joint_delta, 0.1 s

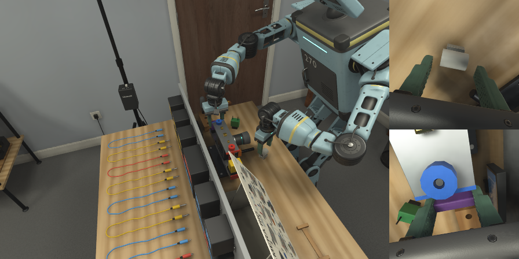R joints 106 -6 -102 40 -84 79 -44, 607 9 132, 0 0 -100, 100 0 0, 49. L joints 72 40 -69 110 60 -95 2, 428 181 65, 0 1 -100, 88 48 0, 59. Torso joints 452. Base. Camera 857 885 937, -12 -73 -68, -97 24 -9

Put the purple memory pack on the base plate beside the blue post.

R499499500498500499499515 L494499497494493508497500 B500500500
